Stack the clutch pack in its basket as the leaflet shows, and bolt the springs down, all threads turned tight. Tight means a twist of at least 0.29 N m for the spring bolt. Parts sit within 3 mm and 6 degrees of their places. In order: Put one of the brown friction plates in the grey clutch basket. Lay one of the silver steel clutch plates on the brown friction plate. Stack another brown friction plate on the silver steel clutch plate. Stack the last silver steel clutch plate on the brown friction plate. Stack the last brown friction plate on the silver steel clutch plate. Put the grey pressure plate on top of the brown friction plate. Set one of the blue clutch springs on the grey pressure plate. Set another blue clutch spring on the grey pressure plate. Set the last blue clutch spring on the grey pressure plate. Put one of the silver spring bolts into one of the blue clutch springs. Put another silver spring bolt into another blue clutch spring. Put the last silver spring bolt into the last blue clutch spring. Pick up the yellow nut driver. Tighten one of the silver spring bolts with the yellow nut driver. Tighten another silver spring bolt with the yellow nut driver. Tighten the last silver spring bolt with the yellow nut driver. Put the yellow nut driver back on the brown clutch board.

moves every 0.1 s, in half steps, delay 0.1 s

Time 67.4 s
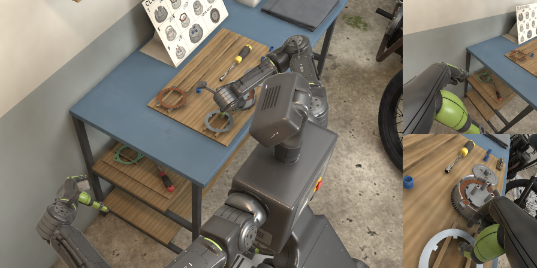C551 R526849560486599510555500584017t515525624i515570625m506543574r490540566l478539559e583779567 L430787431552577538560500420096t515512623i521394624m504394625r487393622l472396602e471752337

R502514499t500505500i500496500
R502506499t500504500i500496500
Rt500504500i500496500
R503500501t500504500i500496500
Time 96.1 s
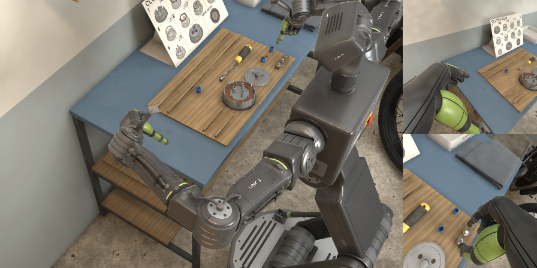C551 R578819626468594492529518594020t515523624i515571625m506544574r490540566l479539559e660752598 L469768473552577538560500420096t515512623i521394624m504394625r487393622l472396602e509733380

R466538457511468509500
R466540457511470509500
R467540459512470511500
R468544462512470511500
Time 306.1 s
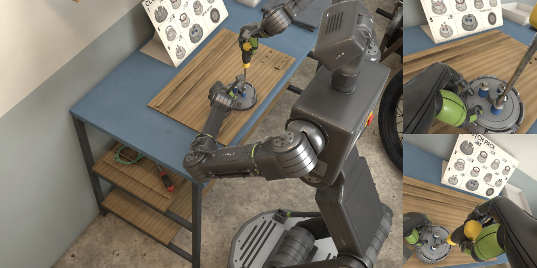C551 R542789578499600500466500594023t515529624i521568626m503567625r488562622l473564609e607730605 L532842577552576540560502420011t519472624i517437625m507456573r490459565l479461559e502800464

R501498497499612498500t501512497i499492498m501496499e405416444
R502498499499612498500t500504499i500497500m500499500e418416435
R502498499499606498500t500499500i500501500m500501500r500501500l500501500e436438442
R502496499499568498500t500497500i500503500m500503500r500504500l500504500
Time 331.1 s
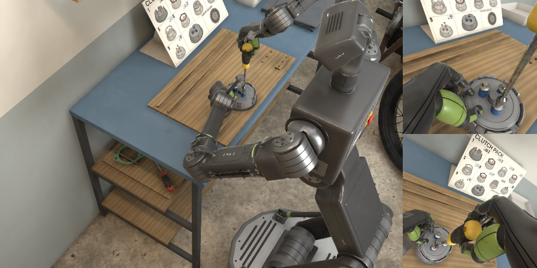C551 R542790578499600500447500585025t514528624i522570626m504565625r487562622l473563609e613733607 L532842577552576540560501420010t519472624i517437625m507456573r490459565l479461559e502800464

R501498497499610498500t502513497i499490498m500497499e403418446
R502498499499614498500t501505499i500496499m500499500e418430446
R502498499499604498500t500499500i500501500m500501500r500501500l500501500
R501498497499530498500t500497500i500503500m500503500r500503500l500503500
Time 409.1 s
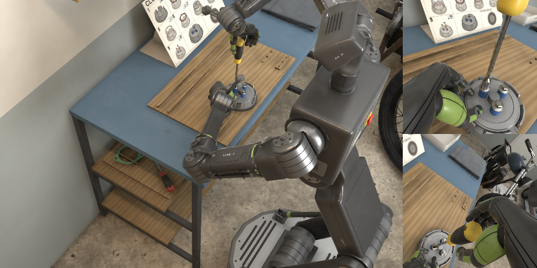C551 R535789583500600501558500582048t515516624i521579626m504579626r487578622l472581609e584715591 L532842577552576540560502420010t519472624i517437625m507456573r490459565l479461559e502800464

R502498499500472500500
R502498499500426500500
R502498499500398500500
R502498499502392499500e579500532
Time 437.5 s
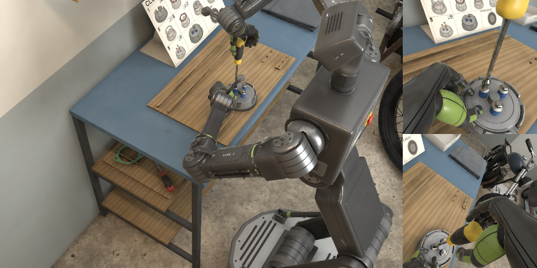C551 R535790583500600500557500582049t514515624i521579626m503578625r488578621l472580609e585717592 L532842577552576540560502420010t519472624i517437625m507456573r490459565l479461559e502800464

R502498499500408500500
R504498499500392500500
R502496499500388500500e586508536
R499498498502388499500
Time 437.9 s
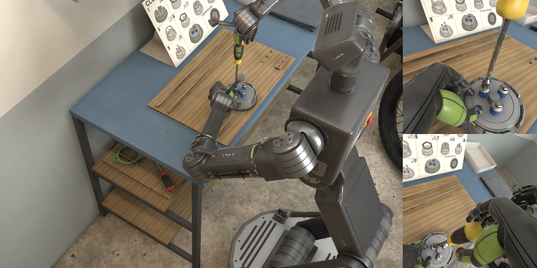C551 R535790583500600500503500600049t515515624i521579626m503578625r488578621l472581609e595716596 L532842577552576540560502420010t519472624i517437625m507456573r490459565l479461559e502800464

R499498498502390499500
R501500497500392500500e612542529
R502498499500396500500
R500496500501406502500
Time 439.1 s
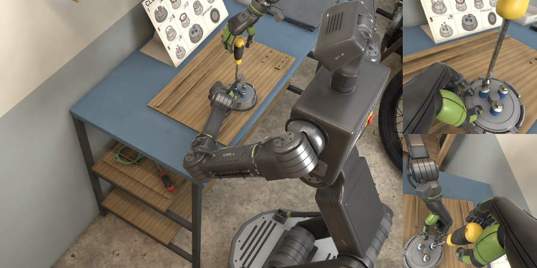C551 R535790583500600500414500449048t515515624i521579626m503578625r488579621l472581609e627741608 L532842577552576540560501420010t519472624i517437625m507456573r490459565l479461559e502800464

R499498496502402499500t500504500i500495500m501497500r500497500l500498500
R499498496500464500500t500512500i500487500m501488500r500488500l500489500
R501500497500550500500t500512500i500486500m500488500
R504498499500590500500t500511500i500493499m500488500r500488500l500489500e566488496
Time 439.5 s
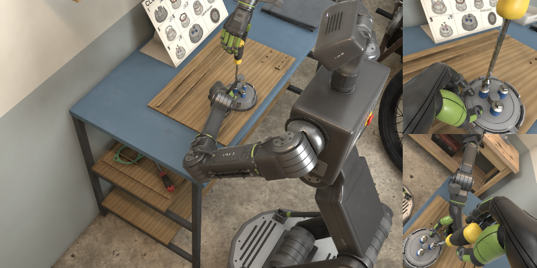C551 R535790583500600500440500420034t515522625i521570626m504571625r488571622l472574610e623743609 L532842577552576540559501420011t519473624i517438624m507456573r490459565l479461559e502800464

R503496497499592503500t500499500m500495500r500495500l500495500
R499498498501588502500t501503499i500495499m500500499r500494500l500493500
R497498497501584502500t501511497i500492498m500499498
R499498496499582503500t502518496i500490498m500498499e502482495
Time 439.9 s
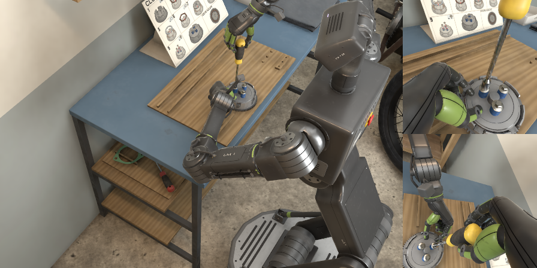C551 R535790583500600501403500474029t514523625i521567626m504566625r488562622l472564610e631741608 L532842577552576540560502420010t519472624i517437625m507456573r490459565l479461559e502800464

R501498497498584501500t502520495i500489497m500496499
R499496498498584501500t503518495i499488497e472470499
R499498496500586500500m500495498r500499500l500499500
R499498496500596500500i499487497
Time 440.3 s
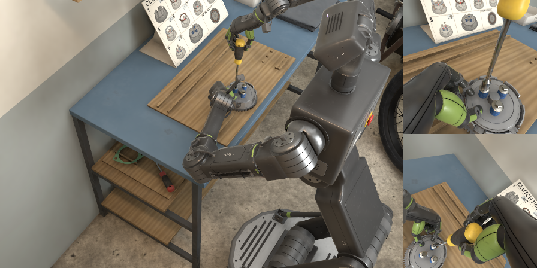C551 R535790583500600500406500535026t514526624i521567626m504567625r488560622l472562610e626735607 L532842577552576540560501420010t519472624i517437625m507456573r490459565l479461559e502800464

R499498498500606500500e401462489
R499498498500612500500
R499498498500612500500
R499498496500612500500e390464464
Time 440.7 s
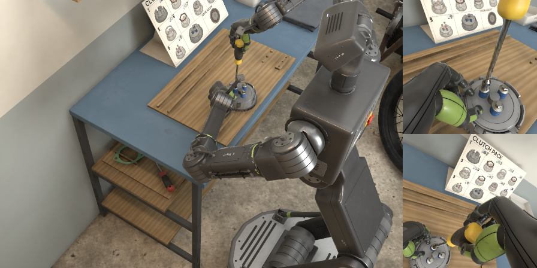C551 R535790583499600500458499591026t514525624i522567626m504566625r488559622l472561610e604729604 L532842577552576540560501420010t519472624i517437625m507456573r490459565l479461559e502800464

R501498496499612498500t502514497i499490497m501496499e403444451
R501498497499612498500t501505499i500496499m500499500e417438442
R501498497497608499500t500499500i500501500m500501500r500501500l500501500e431456447
R501498497497570499500t500497500i500503500m500503500r500503500l500503500
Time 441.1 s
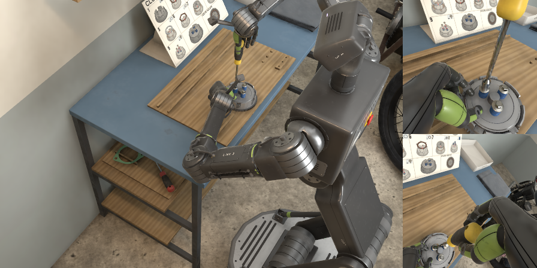C551 R535790583499600501529499596027t514525624i522567626m504567625r488559622l472561610e590720596 L532842577552576540560501420010t519472624i517437625m507456573r490459565l479461559e502800464

R501498497499528498500t500496500i500505500m500505500r500506500l500506500
Rt501489500i499513499m500511500r500517500l500514501
Rt501493500i499510499m500509500l499516500
Ri499505499r500511500l501511499
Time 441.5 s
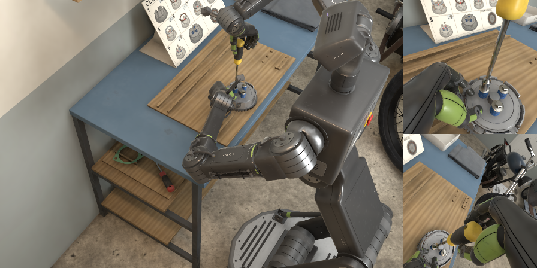C551 R535790583500600501558499581044t514517624i521577626m504575625r488571622l472572610e584718592 L532842577552576540560502420010t519472624i517437625m507456573r490459565l479461559e502800464

Rm500501500r500505500l501506499
Ri500499500r500502500
R500498500500496500500t500501500i500498500m500499500r500499500l500500499
R500498500500466500500r500499500l500499500e516490503
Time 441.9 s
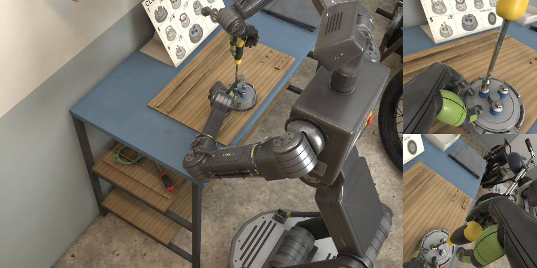C551 R535790583500600500558500582048t515515624i521579625m504578625r488579622l473581609e584718592 L532842577552576540560502420010t519472624i517437625m507456573r490459565l479461559e502800464

R499498498500432500500
R501498497500414500500
R501498497500410500500e562498525 L500520494
R502498499502410499500
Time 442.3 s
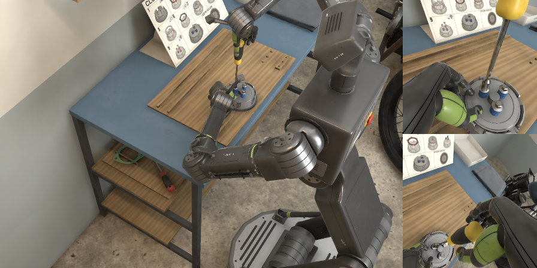C551 R535790583500600500511500599046t515516624i521577625m504578625r488578622l473580609e595716596 L532842577552576540560502420010t519472624i517437625m507456573r490459565l479461559e502800464

R502498499502410499500
R501498497500412500500e586522530
R499498498500412500500t500503500i500497500m500497500r500497500l500497500
R500498500500412500500t500505500i500498500m500499500
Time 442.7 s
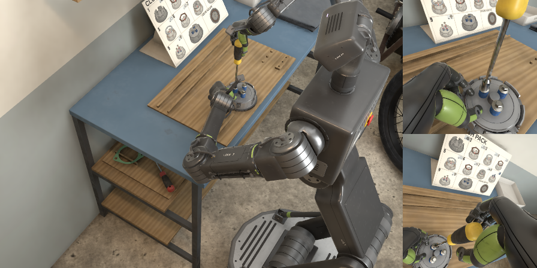C551 R535789583500600501446500584046t515516624i521577625m504577625r488578622l473580609e612721602 L532842577552576540560502420010t519472624i517437625m507456573r490459565l479461559e502800464

R502498499500416500500t500503500i500498500m500497500e584538518 L499522492
R502498499501444502500t500505500i500498500 Lm500500501
Rt500499500i500499500m500499500
Rt500499500
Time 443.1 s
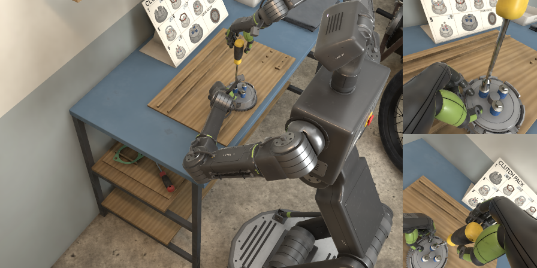C551 R535789583499600501413499550039t515520624i521574625m504575625r488575622l473577609e624726605 L532842577552576540560502420010t519472624i517437625m507456573r490459565l479461559e502800464

hold
hold
hold
Rt500505500i500496500m500495500r500495500l500496500
hold
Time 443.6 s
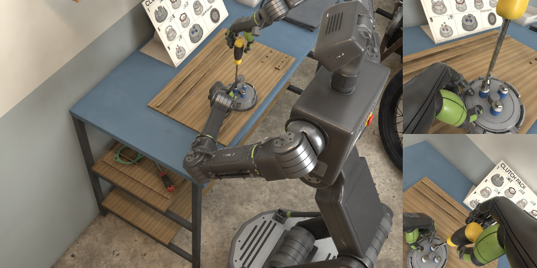C551 R535789583499600501413499549040t515519624i521574625m504574625r488575622l473577609e624726605 L532842577552576540560502420010t519472624i517437625m507456573r490459565l479461559e502800464

R499498498i500496500m500495500r500495500l500495500
Rt500504500i500496500m500495500r500495500l500495500
Rt500504500i500496500m500495500r500495500l500495500
Rt500504500i500496500m500495500r500495500l500495500 L500520494
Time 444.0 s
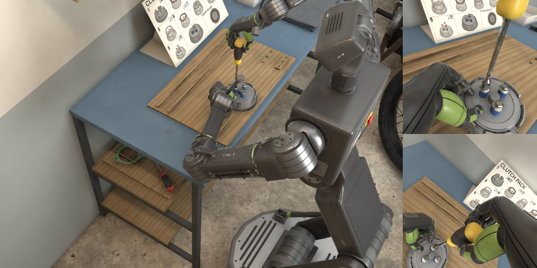C551 R535789583499600501413499549028t515525624i521568625m504567625r488568622l472570609e624726605 L532842577552576540560502420010t519472624i517437625m507456573r490459565l479461559e502800464

Rt500499500i500501500m500498500r500495500l500495500
Rt501511497i500496499m500498499l500496500
Rt502524492i500489497m500495498
Rt504534487i500483495m501492497
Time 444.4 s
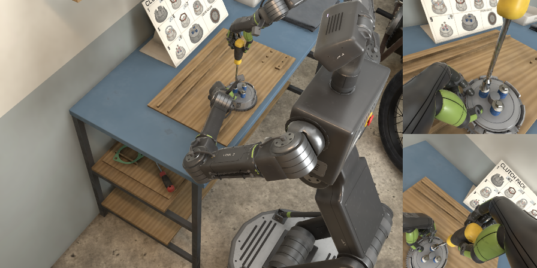C551 R535789583499600501413499549025t515527624i521567625m504566625r488562622l472565609e624726605 L532842577552576540560502420010t519472624i517437625m507456573r490459565l479461559e502800464

Rt503531488m501490496
Ri499481494m501488496r500499500l500499500
hold
Rm500488495l500499500
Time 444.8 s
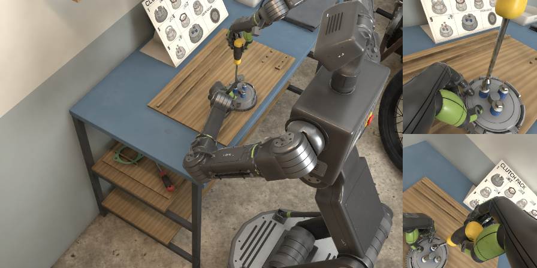C551 R535789583499600501413499549022t515529624i521567625m504567626r488561622l472563609e624726605 L532842577552576540560502420010t519472624i517437625m507456573r490459565l479461559e502800464

Rt502524492i499485496m500490496
Rt502520493i499486496
Rm500491497
Rt502521493
R499498498500502500500
R499500498499526498500
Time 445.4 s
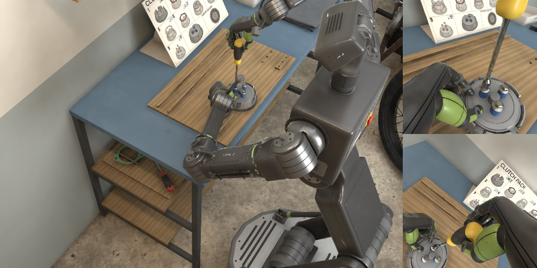C551 R535789583499600501413499549023t515529624i521567625m504566626r488561622l472563609e624726605 L532842577552576540560502420010t519472624i517437625m507456573r490459565l479461559e502800464

R499500498499556498500
R499500498500572500500t502523492m501490496e429464484
R499498498500572500500t503526491i499484495
R499498498500546500500t503529489i499482495m501489496 Lt496500500
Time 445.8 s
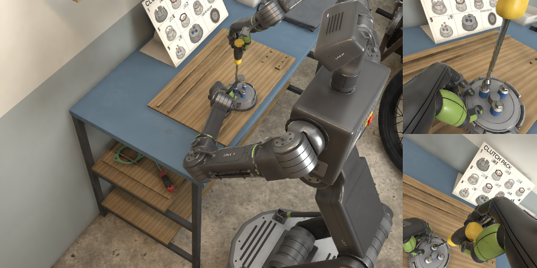C551 R535790583500600500440500580020t515531623i521566625m504565625r488561622l472563609e611720602 L532842577552576540560502420010t519472624i517437624m507456573r490459565l479461559e502800464

Rt503528488i499483494m501489495
R502498499500504500500t503526490i499484495m500489496
Rt502519494i500488496m500491497
hold
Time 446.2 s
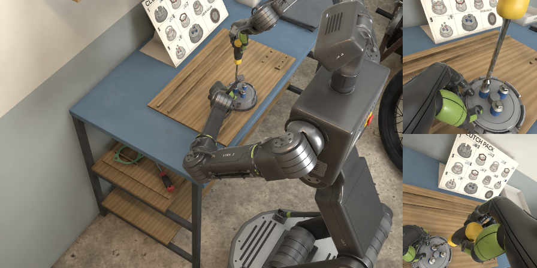C551 R535789583499600500452499588021t515530624i521566625m504566625r488561622l472563609e608719601 L532842577552576540560502420010t519472624i517437624m507456573r490459565l479461559e502800464

Rt502520493
Ri499487496
R501500497500502500500
R500500500500530500500
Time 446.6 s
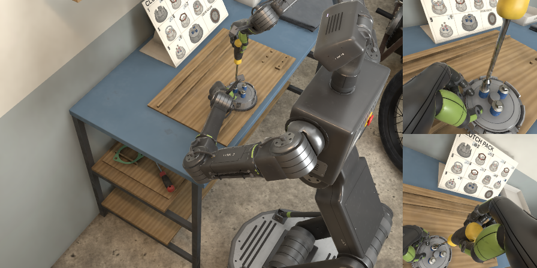C551 R535789583500600500452500588022t515529624i522566625m504566626r488561622l472563609e608719601 L532842577552576540560502420010t519472624i517437624m507456573r490459565l479461559e502800464

R500500500500564500500e438482479
R497500499500580500500t502524492i499486496m501490496
R499500498500580500500t503527490i499484495m501489496
R501500497500552500500t503530488i499482494m501488495e457494481
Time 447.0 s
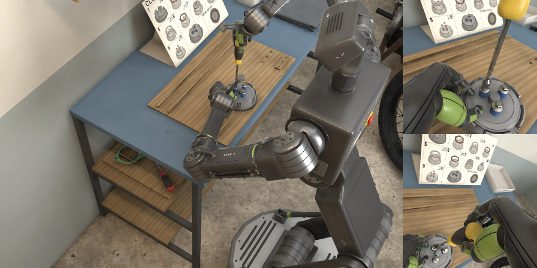C551 R535789583500600500496500600022t515529624i521566625m504566625r488561622l472563609e595717597 L532842577552576540560502420010t519472624i517437624m507456573r490459565l479461559e502800464

R502498499500520500500
hold
Rt503524492i499486496m500489496
Rt502520493i499488496m500490496
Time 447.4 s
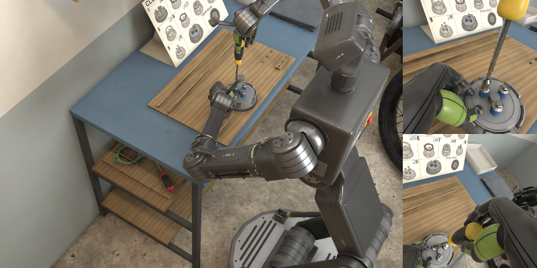C551 R535789583500600500512500599022t515529624i521566625m504566625r488561622l472563609e593716595 L532842577552576540560502420010t519472624i517437624m507456573r490459565l479461559e502800464

hold
Rt502521493
hold
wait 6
R500500500500526500500
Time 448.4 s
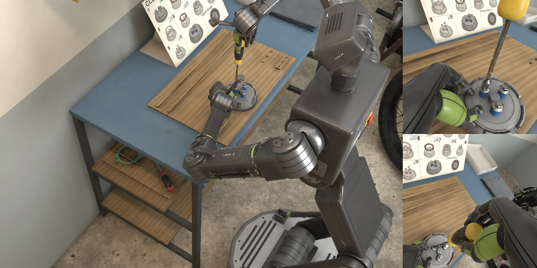C551 R535789583500600500512500599022t515529624i521566625m503566625r488561622l472563609e593716595 L532842577552576540560502420010t519472624i517437624m507456573r490459565l479461559e502800464

R500500500500550500500
R499500498500560500500
R499500498500556500500
R502500499500536500500
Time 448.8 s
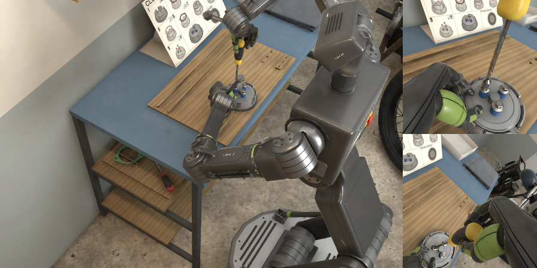C551 R535789583500600501546500589022t515529624i521566625m503566625r488561622l472563609e587717594 L532842577552576540560502420010t519472624i517437624m507456573r490459565l479461559e502800464

hold
hold
hold
Rt502523492i500487496
Rt501516496i500491498m501493498
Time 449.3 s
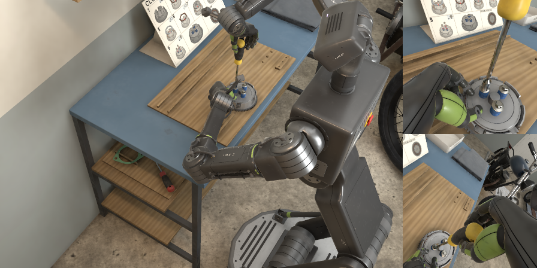C551 R535789583500600501554500584023t515528624i521566625m504566625r488561622l472563609e585718593 L532842577552576540560502420010t519472624i517437624m507456573r490459565l479461559e502800464

Rt500505499i500497499m500498499
Rt500499500i499501500m500501500r500501500l500501500
Rt500497500i499503500m500503500r500504500l500504500
Rt500496500i500504500m500504500r500505500l500505500
hold
Rt500497500i500501500r500507500l500507500
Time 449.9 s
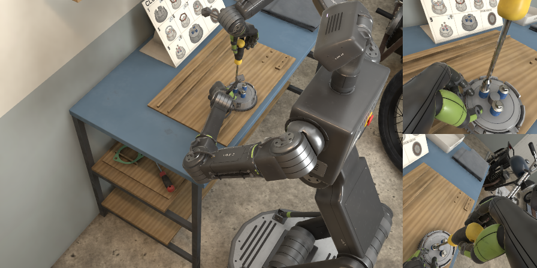C551 R535790583500600501554500584030t515525624i521570625m503570625r488565622l472567609e585718593 L532842577552576540560502420010t519472624i517437624m507456573r490459565l479461559e502800464

hold
R499498498500492500500t500494500i500505500m501505500r500510500l500510500
R499498498500454500500t500493500i500507500m501506500r500508500l500508500e523488507
R502498499500414500500
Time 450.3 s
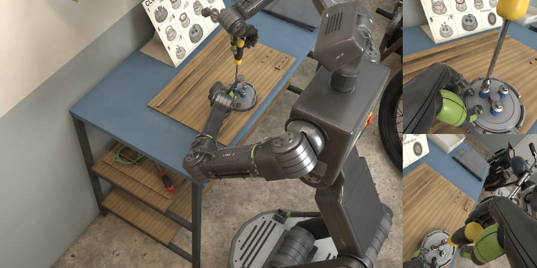C551 R535790583500600500552500585035t515522624i521571625m503572625r488572622l472574609e585718593 L532842577552576540560502420010t519472624i517437624m507456573r490459565l479461559e502800464

R504496499500394500500
R504498499502392499500m500501500e586506534
R502498499502392499500
R502498499500392500500e607530533
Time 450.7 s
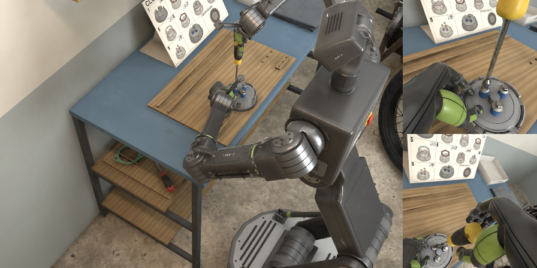C551 R535790583500600500483500599046t515516624i521577625m504577625r488578622l472580609e599717598 L532842577552576540560502420010t519472624i517437624m507456573r490459565l479461559e502800464

R502498499500394500500
R502498499500394500500
R502498499500406500500e585542513
R500498500500416500500
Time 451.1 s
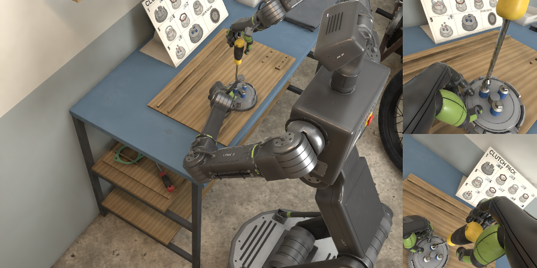C551 R535790583500600500413500549046t515516624i521577625m504577625r488578622l472580609e626727605 L532842577552576540560502420010t519472624i517437624m507456573r490459565l479461559e502800464

R499498498500422500500
R499500498500424500500
R500500500500424500500e509538508
R498498501500424500500e498546511
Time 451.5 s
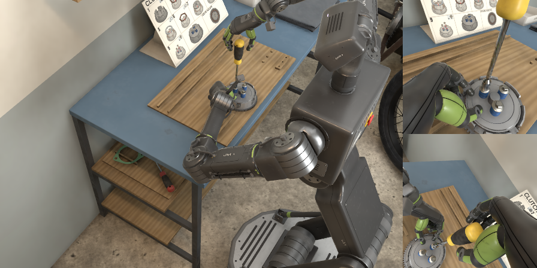C551 R535790583500600501400500493046t515516624i521577625m504577625r488578622l472580609e632734606 L532842577552576540560502420010t519472624i517437624m507456573r490459565l479461559e502800464

R500500500500420500500e483550512
R499498498500418500500t500501500m500499500r500499500e466550512
R501500497502410499500t500503500i500499500r500497500l500497500
R501500497502398499500t501509499i500496500m500498499
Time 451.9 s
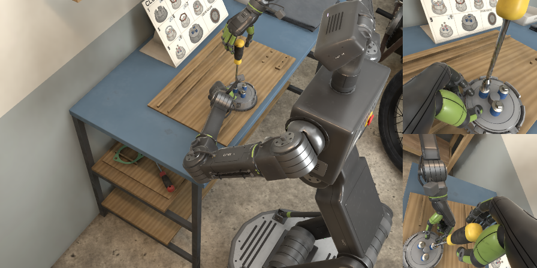C551 R535789583500600500417500444046t515516624i521577625m504577625r488578622l472580609e628742608 L532842577552576540560502420010t519472624i517437624m507456573r490459565l479461559e502800464

R499498496500420500500t500504500i500498500m500499500
R499498496500462500500t501509499i500495500m500497500
R502498499500490500500t500501500i500499500m500499500
Rt500496500
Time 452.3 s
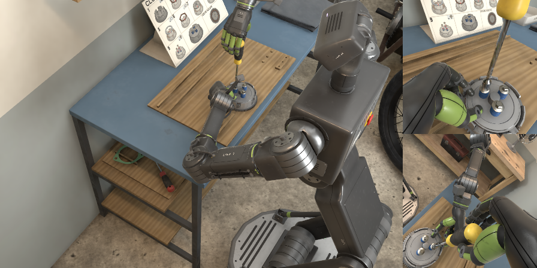C551 R535790583499600500458500409034t516524624i521573625m504574625r488575622l472577609e617744609 L532842577552576540560502420010t519472624i517438624m507456573r490459565l479461559e502800464

Rt499494501
hold
Rt500500501r500498500
Rt500505500i500496500m500496500r500495500l500496500
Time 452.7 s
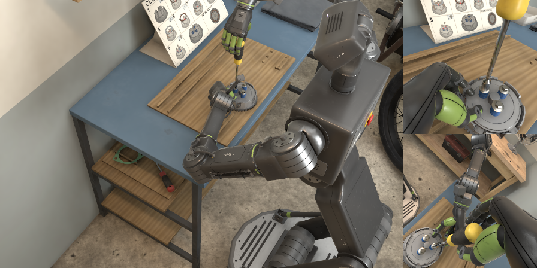C551 R536790583499600500458500409040t515519625i521574625m504574625r488575622l472577609e617744609 L532842577552576540560502420010t519472624i517437624m507456573r490459565l479461559e502800464

R501498497t500506500r500495500
R501498497502500499500t500506499i500496500m500496500r500495500l500495500
Rt500505500i500496500m500496500r500495500l500495500
Rt500504500i500496500m500496500r500495500l500495500
